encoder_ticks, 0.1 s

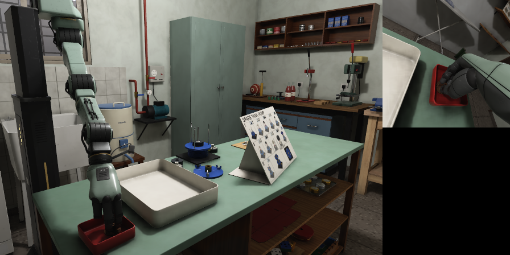R joints 103 54 21 -8 -39 13, -91 -776 34, 0 0 -100, -36 -93 0, 4, tips 19 44 149, 31 66 150, 7 69 150, -13 51 67. Torso joints 682. Base. Camera -359 -1410 457, 65 73 -22, 75 -67 0
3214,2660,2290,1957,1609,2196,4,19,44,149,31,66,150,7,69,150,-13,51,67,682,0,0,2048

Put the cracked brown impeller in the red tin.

3215,2660,2290,1957,1609,2196,5,19,44,148,31,66,149,7,70,150,-13,51,67,682,0,0,2048
